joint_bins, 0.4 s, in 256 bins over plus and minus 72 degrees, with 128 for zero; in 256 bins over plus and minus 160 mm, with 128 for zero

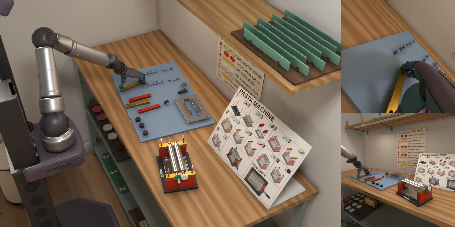R joints -73 41 -49 104 51 17 -17, 511 295 20, 0 0 -100, 97 22 0, 96, tips 15 -17 120, 21 112 120, 4 113 121, -12 109 120, -28 105 102. Torso joints 617. Base. Camera -47 -1334 1290, 33 68 -65, 90 -44 -1

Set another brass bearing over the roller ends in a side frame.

120 125 116 126 120 138 135 255 128 134 131 128 122 131 128 124 130 128 125 129 128 126 129 128 128 128 128
